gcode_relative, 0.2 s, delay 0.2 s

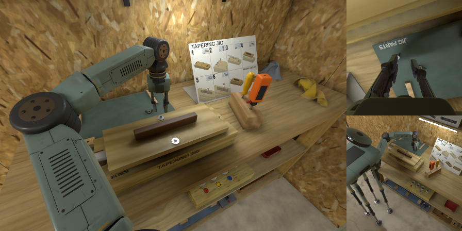R 735 -204 68, 0 0 -100, 26 97 0, 33. Base. Camera 232 -35 477, 68 -32 -66, -42 -91 0

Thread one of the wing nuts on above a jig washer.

G91 G1 X-3.0 Y-9.3 Z-1.6 A0.0 B0.0 C-10.3 S32.9
